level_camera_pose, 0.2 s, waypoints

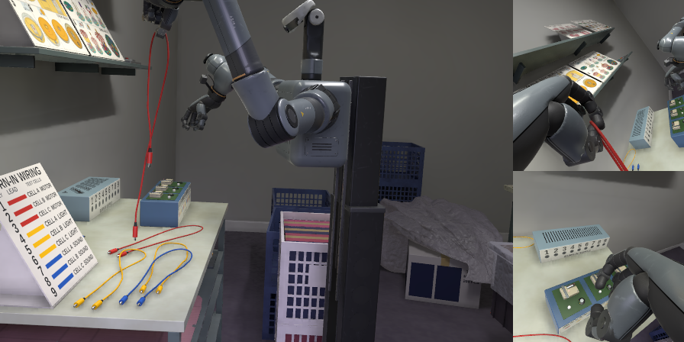R -211 160 1809, -22 94 -25, -62 6 78, 10, tips 17 28 108, 26 65 109, 6 43 75, -13 40 67. L -231 -107 1290, -25 83 50, 37 56 -74, 0, tips 14 -44 107, 24 -47 108, 6 -45 63, -14 -43 56. Base. Camera 1307, 1 16 99, 100 -4 0
R447540702478594475438506578010t500500500i500500500m500500500r500500500 L442473572475583550537556426000t500500500i500500500m500500500r500500500 B500500500

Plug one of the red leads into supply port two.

R448540702478594475438506578011t500499500i500501500 L444473572475583550537556426000t506490494i499510493 B522500500
